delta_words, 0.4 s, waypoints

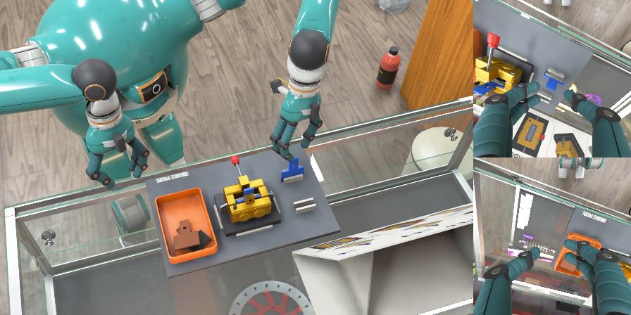R -230 906 626, 3 99 -13, 79 5 61, 36, tips 0 -27 146, 12 26 147, -12 26 146. L 117 941 719, -4 98 -20, 78 15 60, 36, tips 0 27 146, 12 -27 147, -12 -26 146. Camera 1054, -1 81 59, 100 1 0

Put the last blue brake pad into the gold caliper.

Rt500500500i500500500m500500500 L right 3 down 11 near 7 cw 2 close 9t500495500i500505500m500505500
